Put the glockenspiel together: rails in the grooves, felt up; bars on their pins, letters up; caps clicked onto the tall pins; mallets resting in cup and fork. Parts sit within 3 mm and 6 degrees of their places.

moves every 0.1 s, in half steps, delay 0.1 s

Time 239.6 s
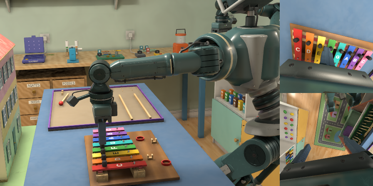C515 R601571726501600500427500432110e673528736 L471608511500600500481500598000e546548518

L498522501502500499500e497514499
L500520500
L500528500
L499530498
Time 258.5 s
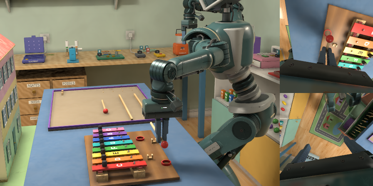C515 R567571783501600500445500416110e635528811 L515610513499600504402500481007e564552568

L498518501
hold
hold
hold
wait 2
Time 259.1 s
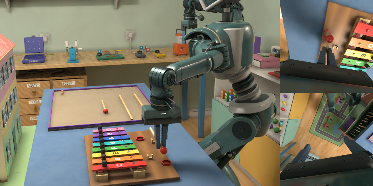C515 R567571783501600500445500416110e635528811 L515613513499600504402500481007e564554568

hold
L502500499
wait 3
L506510498499500498500
L509520497499500496500
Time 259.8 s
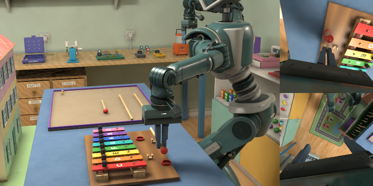C515 R567571783501600500445500416110e635528811 L515613513499600504402500481007e564554568

L509522497
L504518501
L503514501
L500512500
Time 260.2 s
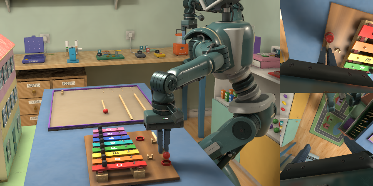C515 R567571783501600500445500416110e635528811 L517617512501600503402501481007e565555568

L500512500
L500512500
L500510500
L502508499
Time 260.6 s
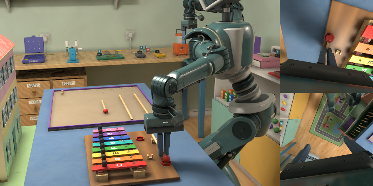C515 R567571783501600500445500416110e635528811 L517620512500600504402501481007e565557568

hold
L502502499
L500500500499500498500
L500500500
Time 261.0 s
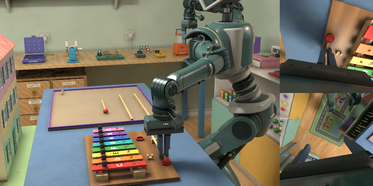C515 R567571783501600500445500416110e635528811 L517621512501600503402501481007e564557568

hold
L500500500500500500513
hold
hold
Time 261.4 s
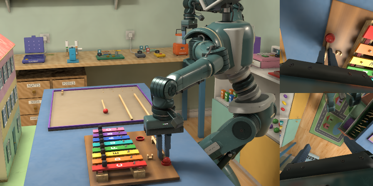C515 R567571783501600500445500416110e635528811 L517621512501600503402502481020e564557568

hold
L500496500
L500474500
L501448502
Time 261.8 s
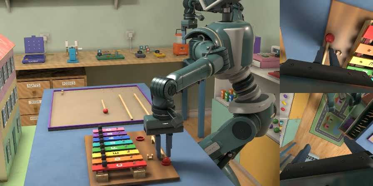C515 R567571783501600500445500416110e635528811 L517620512501600503402502481020e564557568

L494422513e512468504
L485412531e517460505
L470432566e530464507
L456462598e534474507
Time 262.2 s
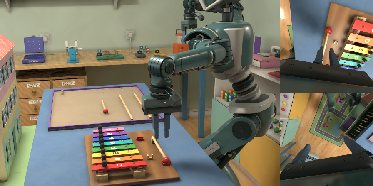C515 R567571783501600500445500416110e635528811 L513603520501600503402502481020e569548569

L447486614e525482506
L444496617e514492504
L444500619501500502500
L444502619
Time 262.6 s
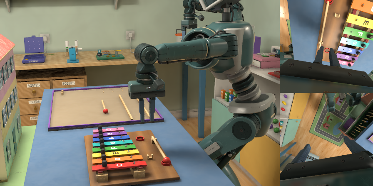C515 R567571783501600500445500416110e635528811 L503601541501600502402501481020e572546569

L444500619500500500500
L445500621e465498497
L445500621e454504497
L446500618e444504498
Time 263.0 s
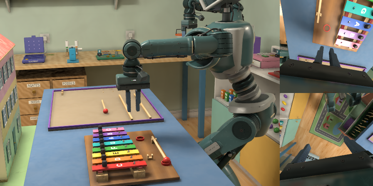C515 R567571783501600500445500416110e635528811 L491601567501600501402501481020e568544569

L445500617500502500500e439502500
L445500617e425510503
L445500617e418514508
L445500617500500500500e410518515
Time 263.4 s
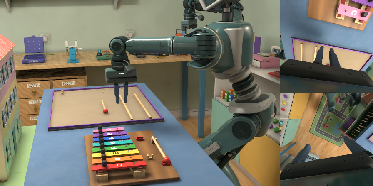C515 R567571783500600500445500416110e635528811 L480601592501600501402501482020e554545569

L448500618e404526521
L447500616e400534529
L451502608e404536536
L456504598
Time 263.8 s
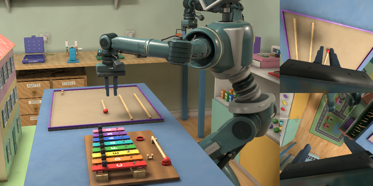C515 R567571783501600500445500416110e635528811 L467601619501600500402501482020e528552576

L463508581498500501500
L471514563
L480520541
L490522520
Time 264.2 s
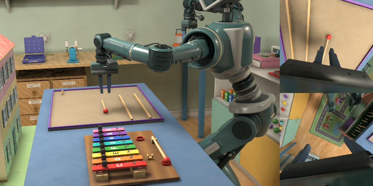C515 R567571783501600500445500416110e635528811 L460604633500600499402500481020e515558583

L496516508
hold
hold
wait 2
L498518501500500500503
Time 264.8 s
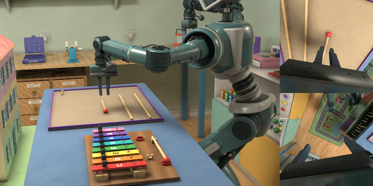C515 R567571783501600500445500416110e635528811 L460606634500600500402500481020e515559583

L498536501
L498550501
L498554501
L498550501
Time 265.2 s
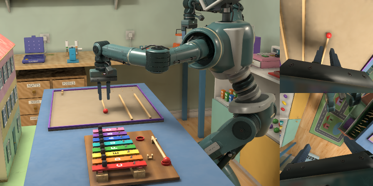C515 R567571783501600500445500416110e635528811 L460612635500600500402500482023e515559583

L500542500
L500530500
L500522500
L500512500
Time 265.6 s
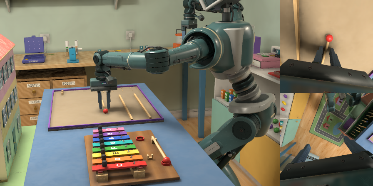C515 R567571783501600500445500416110e635528811 L460622635500600500402500482023e514560584

hold
hold
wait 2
L500500500498500501477
hold
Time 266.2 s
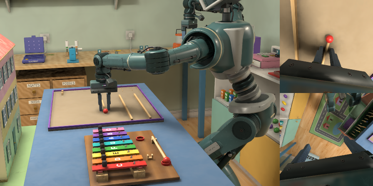C515 R567571783501600500445500416110e635528811 L460623635500600500402500482023e514560584

hold
hold
hold
hold
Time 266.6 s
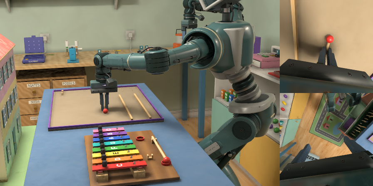C515 R567571783501600500445500416110e635528811 L460623635500600499402500482007e514560584

L500486500
L500460500
L505432490502514499500
L513410470502536499500
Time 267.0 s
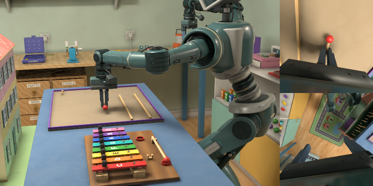C515 R567571783501600500445500416110e635528811 L460615634500600499401500485007e515559583

L524416443501558502500
L537444417501574502500
L541472405502582499500e579464460
L541492405500584500500e579472466
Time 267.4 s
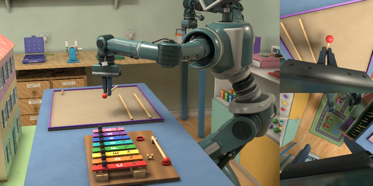C515 R567571783501600500445500416110e635528811 L466603621499600500404499528007e525553577

L538500410500584500500e574474474
L538502415500586500500e569478480
L535502420500586500500e562486485
L534500420500586500500e559488488
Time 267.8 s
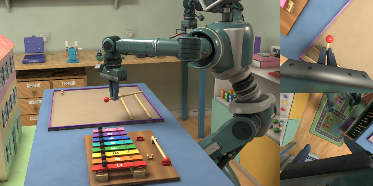C515 R567571783501600500445500416110e635528811 L474602602501600501439500579007e541547571

L534500420500586500500e550494491
L534500422497586499500e550494493
L534500422497584499500e547498494
L534500420498584501500e543504496
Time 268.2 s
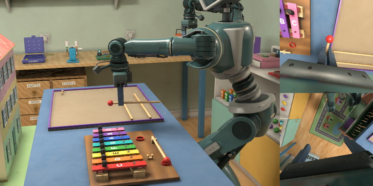C515 R567571783501600500445500416110e635528811 L482602585502600500497500600007e553546569

L535500418500586500500
L536502415497586499500
L537500413497586499500
L538500408498586501500e536506500
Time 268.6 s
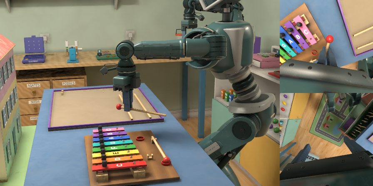C515 R567571783501600500445500416110e635528811 L489602567503600498556500583007e562546569

L541504405498582501500e536512500
L542512403498578501500e530514500
L536526415497566499500e519516500
L526540436497550499500
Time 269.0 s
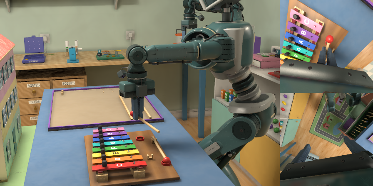C515 R567571783500600500445500416110e635528811 L499605545501600497594500533007e570549569

L516546461498532501500
L507542483498514501500
L502528495
L500512500
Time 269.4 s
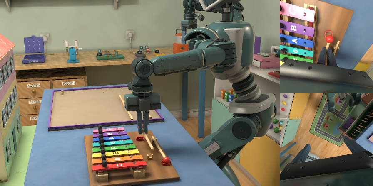C515 R567571783501600500445500416110e635528811 L501613539501600496598500519007e571552568

hold
hold
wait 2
L499508503
L497518503499500498500
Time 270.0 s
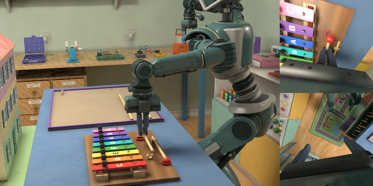C515 R567571783501600500445500416110e635528811 L501614539501600496598500520007e571552568

L495520504
L496518501
L498514501498500501500
L500512500
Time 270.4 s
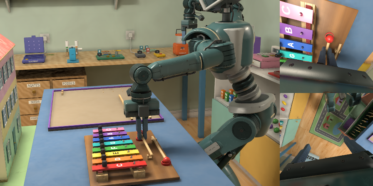C515 R567571783501600500445500416110e635528811 L501618540502600495598499520007e570552568

L501512502
L500512500
L500510500
L500506500
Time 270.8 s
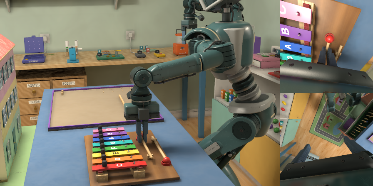C515 R567571783501600500445500416110e635528811 L501620540502600495598499520007e570553568

L500504500
hold
hold
hold
L500500500500500500513
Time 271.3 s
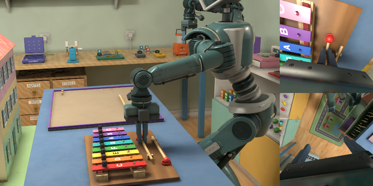C515 R567571783501600500445500416110e635528811 L501621540502600495598500520007e570553568

hold
hold
hold
L500486500
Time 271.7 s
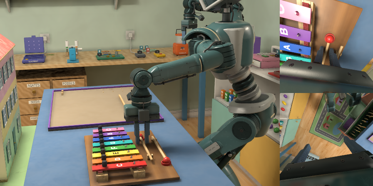C515 R567571783501600500445500416110e635528811 L501621540502600495598500520020e569553568

L500464500e504496501
L503438501
L504414505
L512402515
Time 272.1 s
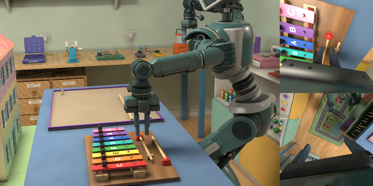C515 R567571783501600500445500416110e635528811 L501611540501600494598500520020e570552568

L519402525e522468507
L524412532e526476508
L524426532
L523444528
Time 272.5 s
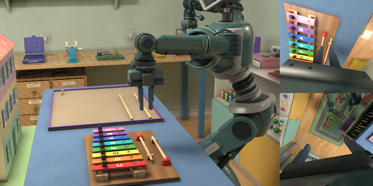C515 R567571783501600500445500416110e635528811 L505590547501600494598500520020e577544571

L517458524
L512474515
L505488507
hold
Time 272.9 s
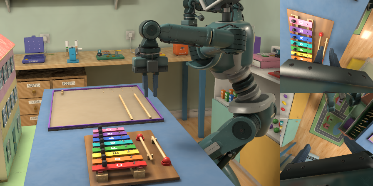C515 R567571783501600500445500416110e635528811 L508583550502600494598500520020e579541572

hold
hold
hold
hold
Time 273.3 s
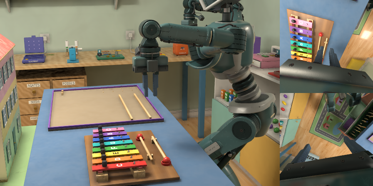C515 R567571783501600500445500416110e635528811 L508583550502600494598499520020e579541572

hold
hold
hold
hold
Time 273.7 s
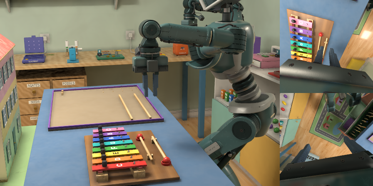C515 R567571783501600500445500416110e635528811 L508583550502600494598499520020e579541572

done
